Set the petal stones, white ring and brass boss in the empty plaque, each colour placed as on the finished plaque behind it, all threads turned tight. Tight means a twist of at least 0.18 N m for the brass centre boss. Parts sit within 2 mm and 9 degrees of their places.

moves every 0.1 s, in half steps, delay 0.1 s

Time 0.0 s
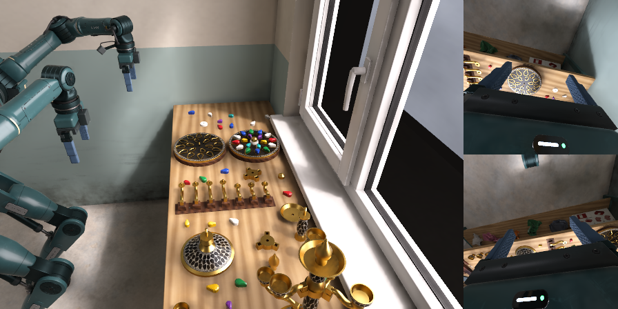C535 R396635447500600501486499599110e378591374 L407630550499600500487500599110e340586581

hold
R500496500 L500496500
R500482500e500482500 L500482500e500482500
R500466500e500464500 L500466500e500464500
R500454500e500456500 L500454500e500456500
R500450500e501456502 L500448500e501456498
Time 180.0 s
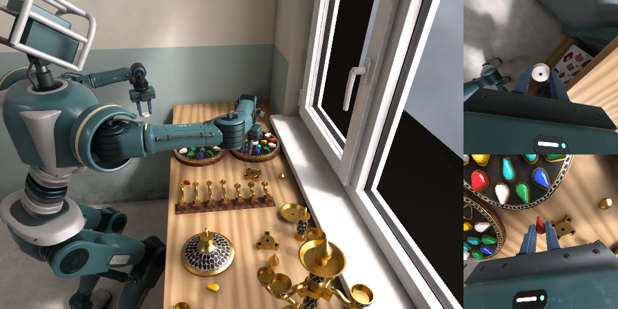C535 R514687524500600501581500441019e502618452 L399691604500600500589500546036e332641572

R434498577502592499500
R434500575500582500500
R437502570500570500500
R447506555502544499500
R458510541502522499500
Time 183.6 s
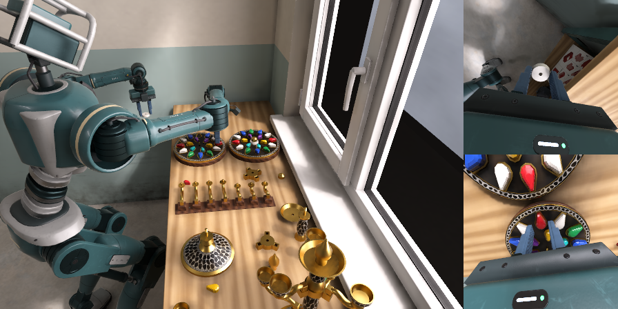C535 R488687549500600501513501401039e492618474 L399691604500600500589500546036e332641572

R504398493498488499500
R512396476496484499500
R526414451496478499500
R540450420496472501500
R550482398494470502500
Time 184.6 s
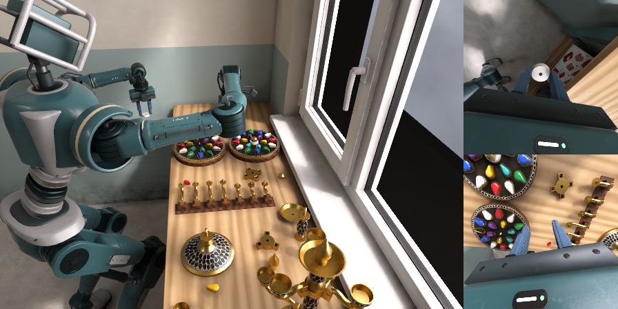C535 R507660511502600495556494417045e505608436 L399691604500600500589500546036e332641572

R554500391492468502500e500502406
R554500391494468502500e495502408
R554500391494468502500
R553500393492468502500
R555500393492468502500
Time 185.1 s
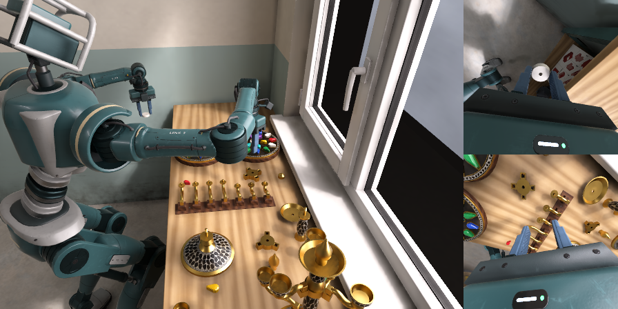C535 R522661481503599490578491438045e503610411 L399691604500600500589500546036e332641572

R554500391492468502500
R554500391493468504500
R552498392493468504500
R552500392495468504500
R554500391495468504500
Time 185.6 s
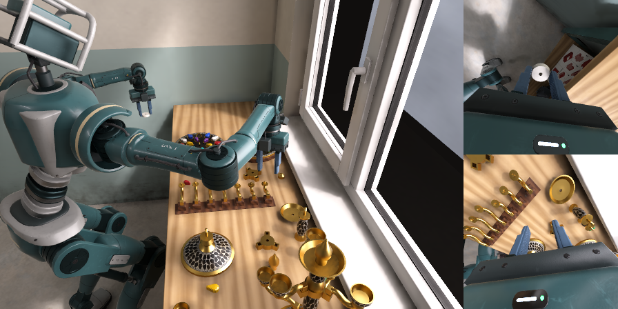C535 R537660451504599485593490465045e496614393 L399691604500600500589500546036e332641572

R554500391493468504500
R553500393493468504500
R553500393493468504500
R553498393493468504500
R554500391493468504500
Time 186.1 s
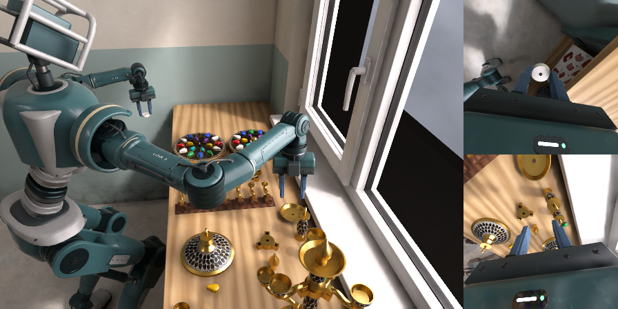C535 R552660421506598480600493495045e490616384 L399691604500600500589500546036e332641572

R555500393493470506500
R552512398493472506500
R547540410493474504500
R535564432494480502500
R519578465496488501500
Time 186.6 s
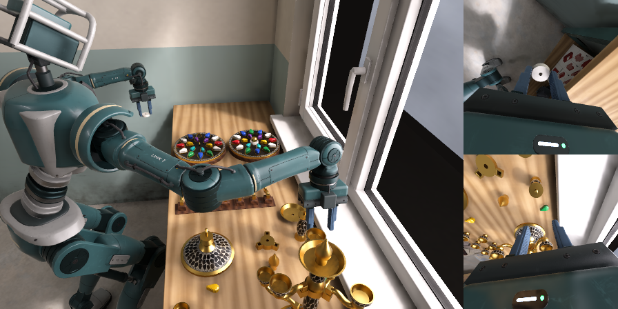C535 R566666394506597476598499520045e490617384 L399691604500600500589500546036e332641572

R506576492498494501500
R501560502
R501538502
R501522502
R500512500
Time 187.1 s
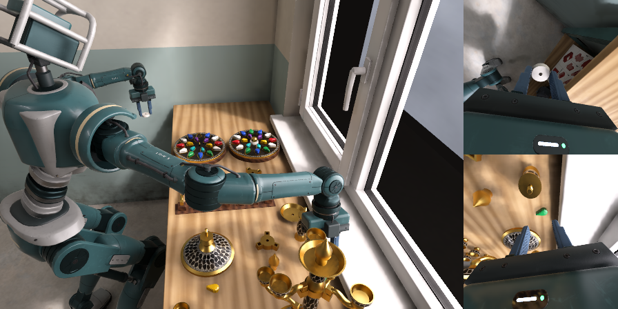C535 R567682391507597475597499524045e491617386 L399691604500600500589500546036e332641572

hold
R500502500
hold
hold
hold
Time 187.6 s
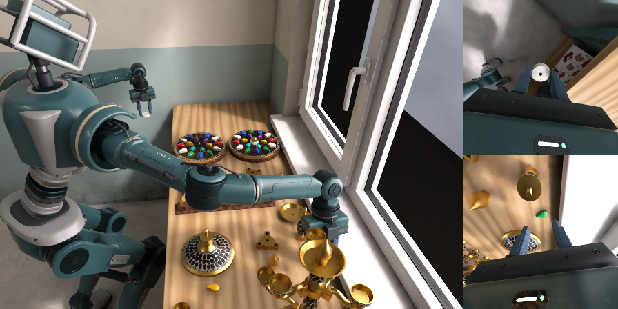C535 R567683391507597475597499524045e492617386 L399691604500600500589500546036e332641572

hold
hold
R500498500
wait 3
R499506498500498500500
R501514496500496500500
R502522493500496500500
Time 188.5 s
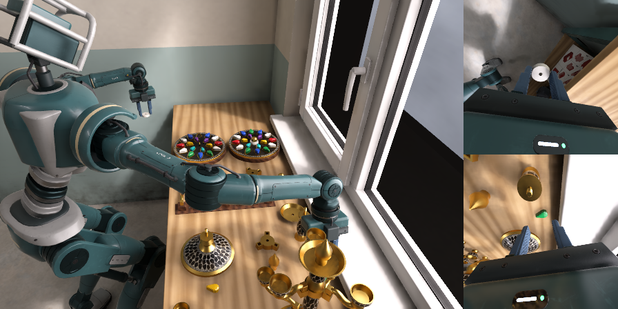C535 R567684391507597475597499526045e491617386 L399691604500600500589500546036e332641572

R504530493
R504540491500498500500
R503544489
R503542489
R504538491
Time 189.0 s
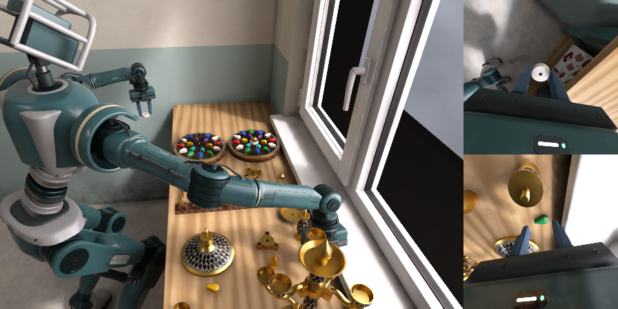C535 R568695388508597476596499527045e493619389 L399691604500600500589500546036e332641572

R504532491
R502526493
R501518496
R501510498
hold
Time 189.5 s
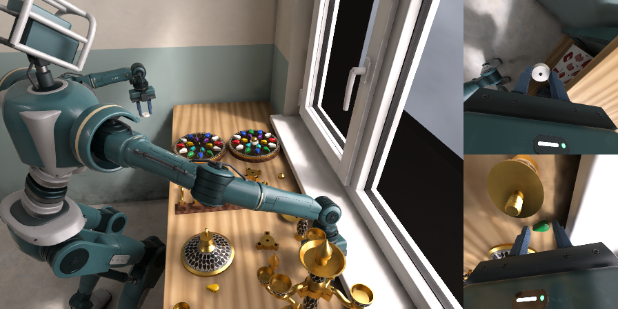C535 R569701387508597475596499527045e495620392 L399691604500600500589500546036e332641572

hold
R500500500500500500480
hold
hold
hold
